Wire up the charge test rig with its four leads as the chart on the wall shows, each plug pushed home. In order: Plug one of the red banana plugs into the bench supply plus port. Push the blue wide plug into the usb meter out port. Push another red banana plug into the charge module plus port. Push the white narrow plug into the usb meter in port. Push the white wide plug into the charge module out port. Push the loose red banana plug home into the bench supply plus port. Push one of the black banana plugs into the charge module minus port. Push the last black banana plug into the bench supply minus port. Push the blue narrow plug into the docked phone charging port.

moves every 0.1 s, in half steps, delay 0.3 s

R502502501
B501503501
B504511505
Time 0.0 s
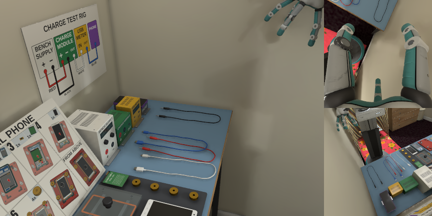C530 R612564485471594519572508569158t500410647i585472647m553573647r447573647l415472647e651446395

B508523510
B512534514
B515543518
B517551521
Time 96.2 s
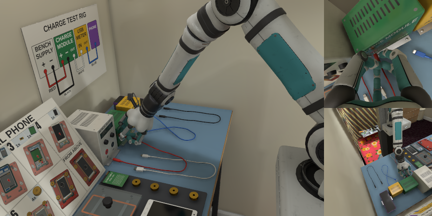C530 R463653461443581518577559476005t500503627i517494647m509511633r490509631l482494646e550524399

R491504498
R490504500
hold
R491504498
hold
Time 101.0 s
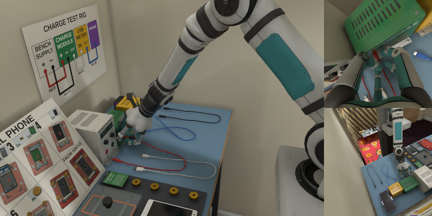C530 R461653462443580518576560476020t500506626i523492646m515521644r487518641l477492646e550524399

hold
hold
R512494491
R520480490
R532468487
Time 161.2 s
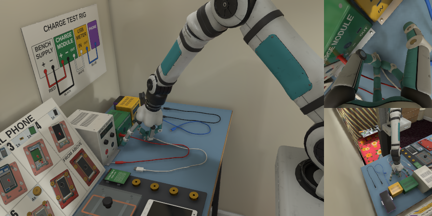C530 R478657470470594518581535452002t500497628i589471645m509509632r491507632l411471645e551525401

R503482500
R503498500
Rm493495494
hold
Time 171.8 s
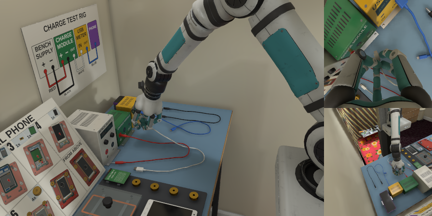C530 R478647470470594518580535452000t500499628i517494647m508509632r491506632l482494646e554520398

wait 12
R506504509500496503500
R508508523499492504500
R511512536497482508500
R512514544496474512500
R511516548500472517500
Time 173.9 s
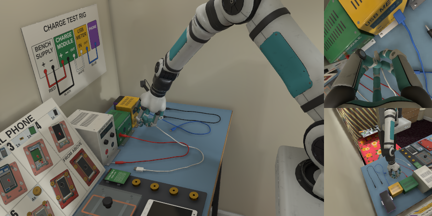C530 R479650480460591511584541466000t500499628i518494647m508509632r491506632l482494646e556526406

R495514521510482517500
R490514513507488510500
R487512508504494505500
R492506501
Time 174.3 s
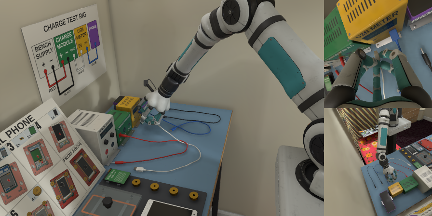C530 R479653489444583506581556485000t500499628i518494647m508509632r491506632l482494646e558533415

hold
hold
hold
hold
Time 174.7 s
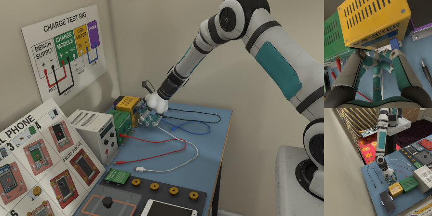C530 R476655492440580506579560492000t500499628i518494647m508509632r491506632l482494646e557537418

hold
hold
hold
R504500495
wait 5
R500498497500496500500
R497496500500492500500
R496496502
R497498500
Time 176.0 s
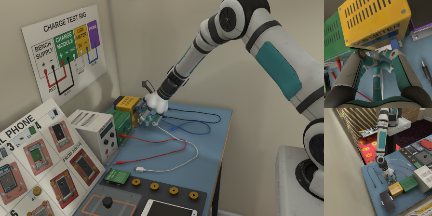C530 R476655492440580506579560492000t500499628i518494647m508509632r491506632l482494646e557537418

R498498499
hold
hold
hold
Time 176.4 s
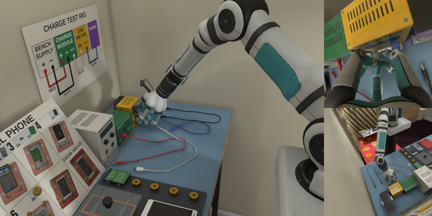C530 R475655492440580504580560494000t500499628i518494647m508509632r491506632l482494646e557538418

hold
hold
hold
hold
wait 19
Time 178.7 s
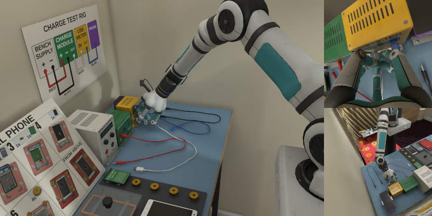C530 R474654493440580504580560494000t500499628i518494647m508509632r491506632l482494646e557539418

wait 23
Ri500500499
Ri499500499
hold
hold
hold
hold
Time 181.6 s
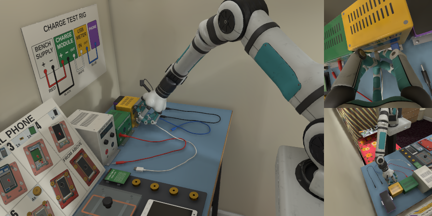C530 R474654493440580504580560494000t500499628i518494646m508509632r491506632l482494646e557539418

Ri498500500
hold
hold
hold
hold
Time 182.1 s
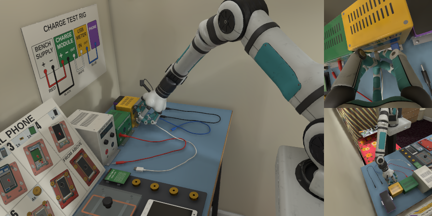C530 R474654493440580504580560494000t500499628i517494647m508509632r491506632l482494646e557539418

Ri500499499
R505498496502504501500
R505494496502506501500i501499499
R504494495500504500500
Ri501500500
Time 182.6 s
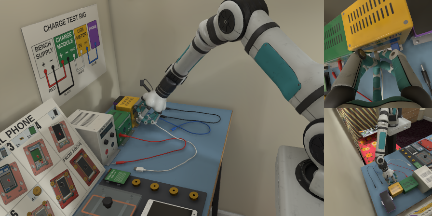C530 R474654493440580504580560494000t500499628i517494647m508509632r491506632l482494646e557539418

R504502498i500501501
hold
hold
Ri499500500
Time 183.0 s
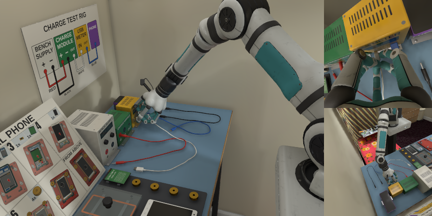C530 R475653493440580506579560492000t500499628i518494646m508509632r491506632l482494646e557537417

R504500495
hold
R504500495
hold
hold
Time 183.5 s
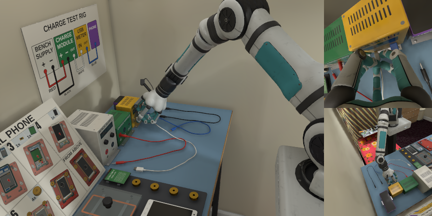C530 R475654493440580506579560492000t500499628i518494647m508509632r491506632l482494646e557537417

R502500497
R501500498
R501500498
R500500497502502501500
R500500497
R500500497500504503500
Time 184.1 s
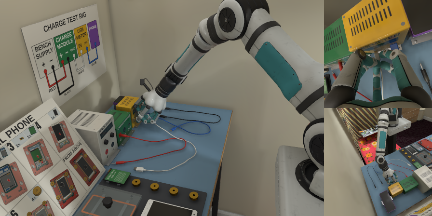C530 R474654493440580506579560492000t500499628i518494647m508509632r491506632l482494646e557537418

R498500496501506506500
R497498498502508507500
R497498498502508507500
R497498498501506506500
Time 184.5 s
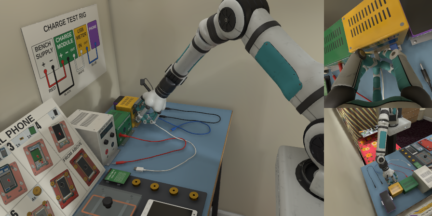C530 R474654493439579508578561490000t500499628i518494647m508509632r491506632l482494646e557537417

R498500499500504503500r505497496
hold
Rm496495495
hold
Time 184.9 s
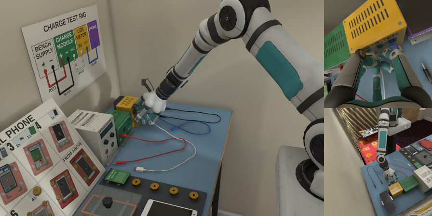C530 R473653493437577512575564487000t500499628i518494647m508510632r491506632l482494646e557536417

hold
R498498496502504504500
R497496498502508507500
R497498498501506506500r504498498
Rm497496497
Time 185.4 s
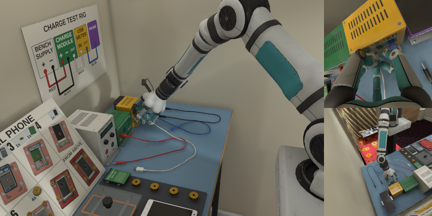C530 R473653494437576513575565486000t500499628i518494647m508510632r490506632l482494646e557536417

hold
R504502495
hold
hold
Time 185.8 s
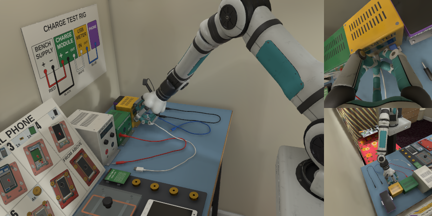C530 R473653494435575516573567484001t500500628i518494647m508510632r490507632l482494646e557536416

hold
hold
R497500498500504503500
R493498500501508506500
Rr503498498
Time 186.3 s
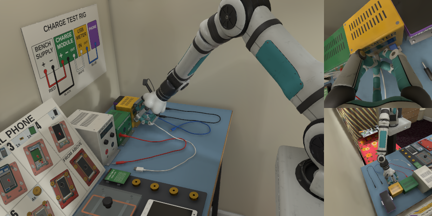C530 R473653494435574516573567484001t500500628i518494647m508510632r490506632l482494646e557535416

R494498501500502503500
hold
R496500499m498497498
Rr504496498
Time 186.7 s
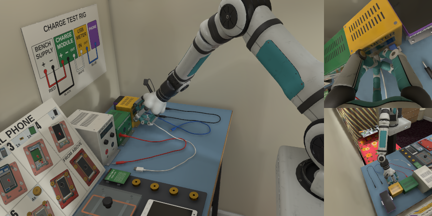C530 R473653494434573518571568482001t500500627i518494647m508510632r490508633l482494646e557535416

Rr502497498
R496500499500500503500
R493500500501504506500
R492500501501506506500r503496498
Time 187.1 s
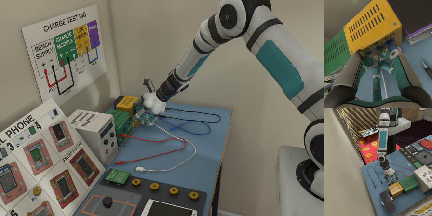C530 R472653494434573519571568482002t500500627i518494647m508510632r489508633l482494646e557535416

R490500500
R490498500500502503500m498497499r504494497
R490498500
R492498501
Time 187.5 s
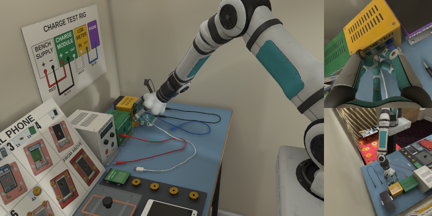C530 R472653494433572520569570480004t500501627i518494647m508511632r488510633l482494646e557536416

hold
hold
R490498503
R489496504
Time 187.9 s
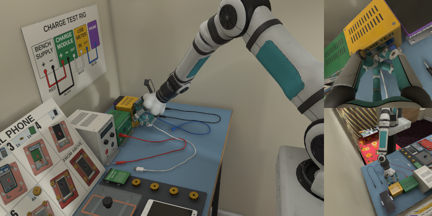C530 R472653494433571521568570479004t500501627i517494647m507511632r487510633l482494646e556536416

R486496505
R488498503i501497501
Ri503495501l501498501
Ri504493502
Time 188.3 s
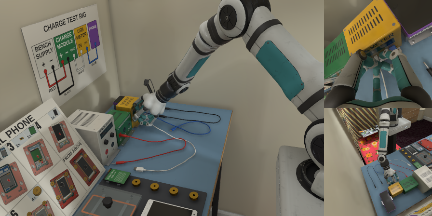C530 R471653495433571521568570479005t500501627i517496646m508511632r487510634l482495646e556536416

Ri506491503l501496502
Ri507489504l500495501
hold
R486496502
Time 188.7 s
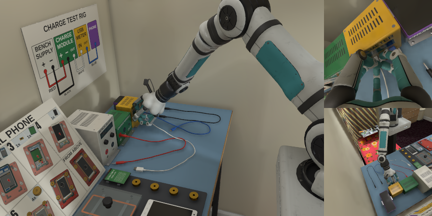C530 R471653495433571521568570479004t500501627i516496645m509511632r488510633l483496647e556536416

R483496502i502498502l498498500
R482496504i503496503l497497500
R480496503i504495504l497496500
Ri506492504l497494501
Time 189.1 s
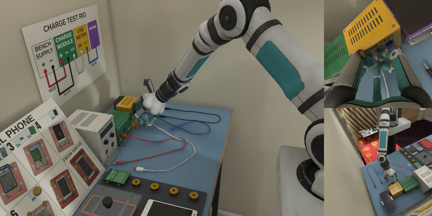C530 R471653495433572521568570479004t500501627i516496646m508510632r488510633l484496647e556536416

Ri508489505l497493502
Ri510486505l498493503
hold
Ri502497501l500499501
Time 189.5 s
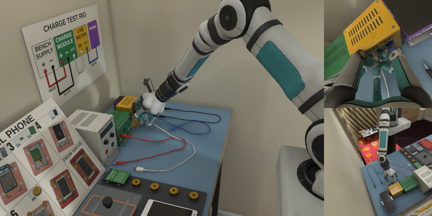C530 R471653495433572521568570479005t500501627i515497646m508511632r488511633l482495645e556536416

R489498502i504494501l500498502
R496500499i505492501l499497502
R504500495i506489502l499496503
R509500494i507488503l498495502
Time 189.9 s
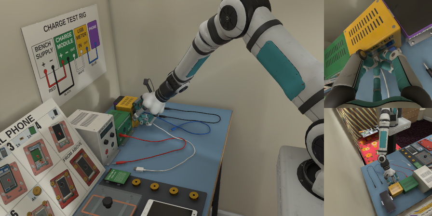C530 R471653495433572521568570479004t500501627i516497646m509511632r488511633l483496646e556536416

Ri506489504l496495502
R505498496
hold
hold
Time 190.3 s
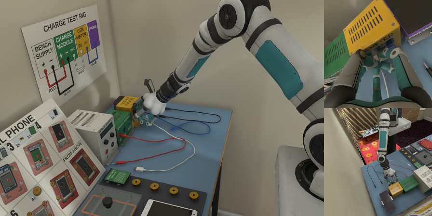C530 R472653494433571521568570479001t500500627i518492646m508510632r489507632l483493648e557535416

Ri502500500m494493500r509495500l498500500
Ri504500500m504507507r498510508l497500499
Ri505500499m505508507r498515508l496500499
Ri505499500m509514509r499522509l499500500
Ri505497500r499523507l500499501
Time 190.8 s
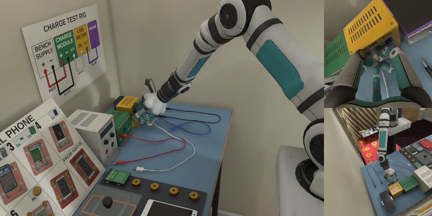C530 R472653494433571521568570479000t500500627i519491647m508509633r489506633l481491648e557535416

R504502495i503496502m504506505r496510505l502499502
Ri500496503m502503504r494500504l502498502
Ri496496502r495494502l502497502
Ri493496501r498494501l502496501
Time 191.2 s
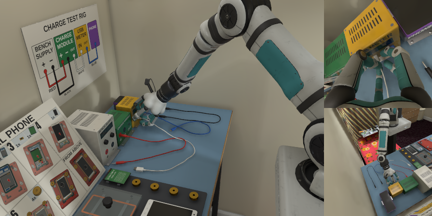C530 R472653495433571521568571479021t500502626i523492646m515520643r489526643l479491648e557535416

Ri493496500l502496499
Ri494496500l501495498
hold
R501500496
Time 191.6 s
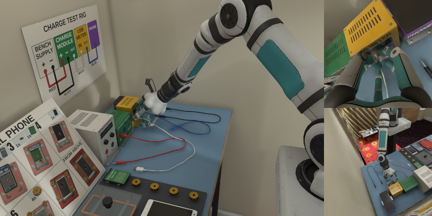C530 R473653495433571521568571479025t500502626i520491647m517523647r483525647l480491650e557535416

R508490493i510500500l496502500
R514476491i511502500l495503501
R527464487i511504500
R539460484i504501500l498501500
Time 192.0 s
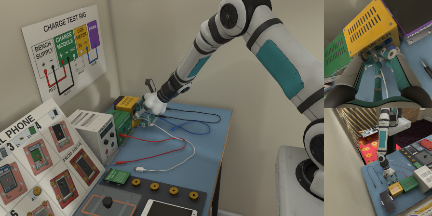C530 R473653495433571521568571479024t500502626i515490647m517523647r483524647l482489648e557535416

R539468484i499500500l500500499
R523486489
Rl500500499
R502504497
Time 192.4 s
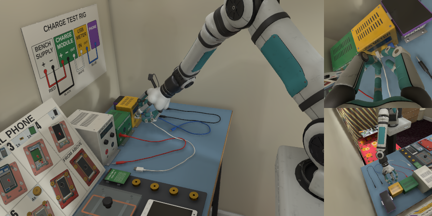C530 R477646493433571521568571479024t500502626i525493647m517523647r483524647l477492648e561529412

R508498493
R524490488
R534488485502500501500
R524492491
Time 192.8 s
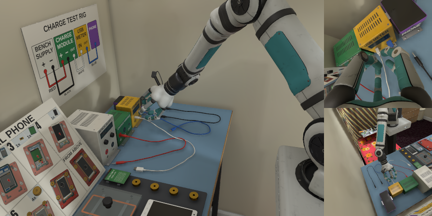C530 R480644492433571521568571479024t500502626i523492647m517523647r483524647l478492647e562527411

R509500494
hold
hold
R506498475497498498500t500484505i544486505m508510497r492510497l456486505
